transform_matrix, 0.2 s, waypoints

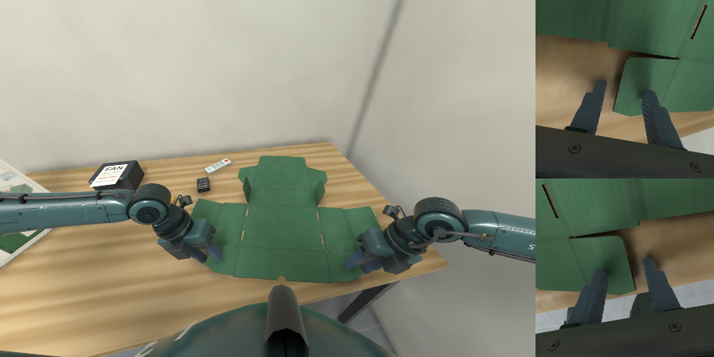R 326 -204 23, 0 34 -94, 0 -94 -34, 40. L 324 169 23, 0 -34 -94, 1 -94 34, 40. Base. Head 4 40. Camera 114 6 473, 76 5 -65, 7 -100 0
right matrix: 1.000 0.001 0.003 0.326 0.000 -0.940 0.343 -0.204 0.003 -0.343 -0.940 0.023; gripper: 0.040
left matrix: 1.000 0.007 -0.003 0.324 0.006 -0.941 -0.340 0.169 -0.005 0.339 -0.941 0.023; gripper: 0.040
base: 0.000 0.000 0.000
head: 0.069 0.702

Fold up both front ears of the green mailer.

right matrix: 1.000 0.001 0.003 0.327 0.000 -0.940 0.342 -0.194 0.003 -0.342 -0.940 0.026
left matrix: 1.000 0.007 -0.003 0.325 0.005 -0.941 -0.338 0.160 -0.006 0.338 -0.941 0.025
